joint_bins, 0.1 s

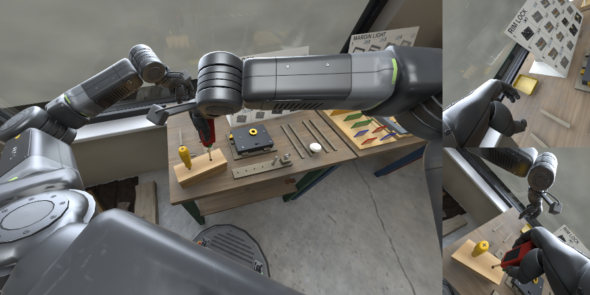R joints 109 -2 -90 104 72 -68 64, 345 193 235, 1 -1 -100, 67 74 0, 36, tips 15 19 125, 21 69 125, 4 70 125, -13 70 121, -27 67 109. L joints 65 68 -53 107 61 -73 36, 516 355 172, 0 0 -100, -100 -1 0, 46, tips 15 -17 124, 23 -77 125, 6 -77 126, -10 -40 66, -22 -39 59. Torso joints 260. Base. Head 21 51. Camera 96 31 559, 54 22 -81, 36 -93 -2

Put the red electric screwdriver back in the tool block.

127 128 127 129 127 128 129 55 128 128 128 128 128 128 128 128 128 128 128 128 128 128 128 128 128 128 128 128 128 128 121 128 128 128 128 128 128 128 128 128 128 128 128 128 128 128 128 128 128 128 128 128
